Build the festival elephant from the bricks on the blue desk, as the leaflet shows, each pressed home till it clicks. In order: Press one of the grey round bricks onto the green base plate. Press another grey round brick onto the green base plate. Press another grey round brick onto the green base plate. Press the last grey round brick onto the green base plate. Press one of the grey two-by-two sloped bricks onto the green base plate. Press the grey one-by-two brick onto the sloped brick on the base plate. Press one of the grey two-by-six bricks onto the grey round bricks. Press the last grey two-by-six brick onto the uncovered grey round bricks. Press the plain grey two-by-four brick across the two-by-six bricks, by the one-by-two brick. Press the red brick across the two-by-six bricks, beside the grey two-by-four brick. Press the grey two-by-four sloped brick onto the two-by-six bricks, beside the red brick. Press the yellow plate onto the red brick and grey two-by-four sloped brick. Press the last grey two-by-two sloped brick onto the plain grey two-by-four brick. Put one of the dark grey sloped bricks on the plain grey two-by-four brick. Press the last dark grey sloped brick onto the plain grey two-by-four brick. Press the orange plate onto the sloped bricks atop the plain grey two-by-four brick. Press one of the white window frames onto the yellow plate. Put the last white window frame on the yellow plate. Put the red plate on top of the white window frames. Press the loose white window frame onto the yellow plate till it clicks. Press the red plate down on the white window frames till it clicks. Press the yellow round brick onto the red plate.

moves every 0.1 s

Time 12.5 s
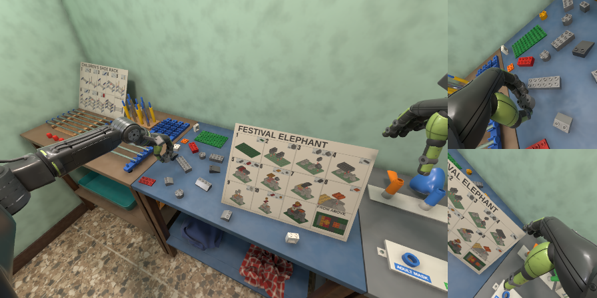C540 R594561321500600500517500599096t515488623i521606624m504606625r487607622l472604602e630553245 L439628385500600500462500407024t516472624i524432625m506433625r490457556l478458551e392570298

B500502498
B501507493
B501515485
B502524476
L497500500 B503532469
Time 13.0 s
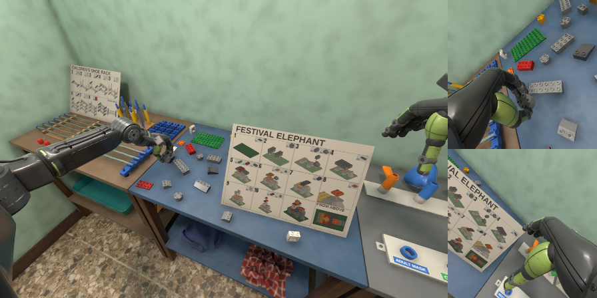C540 R593561321499600500517500599096t515488623i521606624m504606625r487607622l472604602e630553247 L438628385500600500462500407024t516472624i524432625m506433625r490457556l478458551e391570297

L497500500500500500500 B504539462
B505546455
Lt500483496i499509498 B506551449
B507556444
B508560440
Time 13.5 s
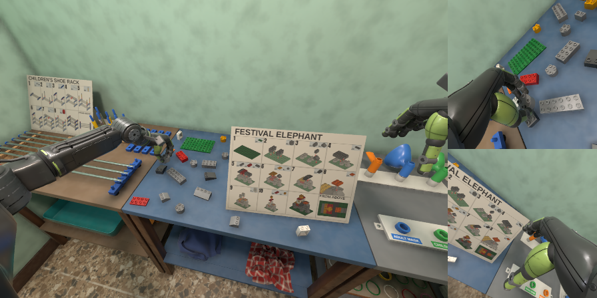C540 R593561321499600500517500599096t515488623i521606624m504606625r487607622l472604602e632553248 L439628386500600500462500407024t515472624i524432625m506433625r490457556l478458551e393570295

Lt501484495i498508498m500507498 B508563437
Lt501486496i498507498m500506498 B508565436
Lt501487496 B509567434
Lt501488496i499506498 B509566434
Lm500505498 B509566434
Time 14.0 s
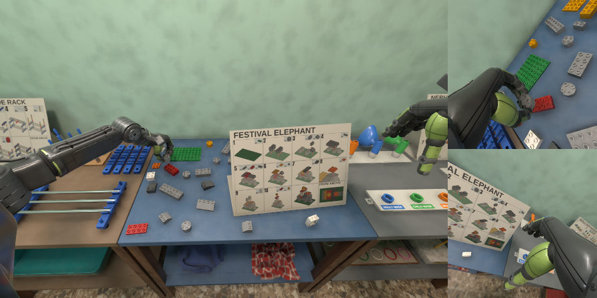C540 R594561321500600500517500599096t515488623i521606624m504606625r487607622l472604602e633553248 L439628386500600500462500407025t515472624i523432625m506432625r490457556l478458551e394570295

B508563437
Lt502484496i499508499m500507498 B507560441
Lt502482495i499510498m500509497 B507557444
Lt502481494 B506551449
Li499511497m500510497 B505545455
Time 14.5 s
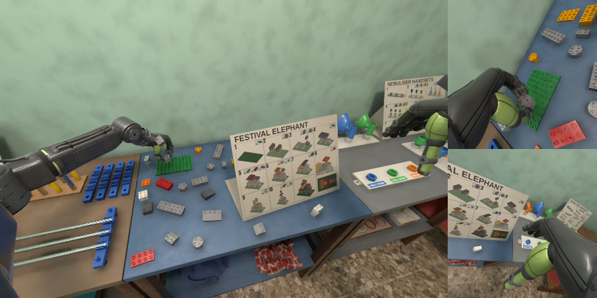C540 R594561321500600500517500599096t515488623i521606624m504606625r487607622l472604602e633553247 L440628385500600500462500407024t515472624i523432625m506432625r490457556l478458551e394570296

Lt501482495i499510497m500509497 B504539461
Lt501483495 B504532468
Lt501484496i499509498m500508498 B503524477
Lt501485496 B501516484
Li499508498m500507498 B500508492
